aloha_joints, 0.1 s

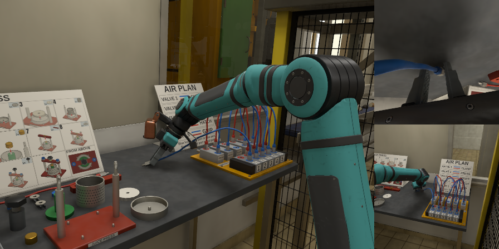R joints 24 14 95 36 61 -81, 815 -215 22, 41 37 -83, -67 75 0, 25. Base. Camera 70 540 402, 60 -76 -22, -78 -63 4
[0.422, 0.252, 1.662, 0.620, 1.057, -1.416, 0.22, 0.000, 0.000, 0.000]

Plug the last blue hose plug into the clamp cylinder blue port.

[0.421, 0.250, 1.665, 0.619, 1.049, -1.420, 0.00, 0.000, 0.000, 0.000]
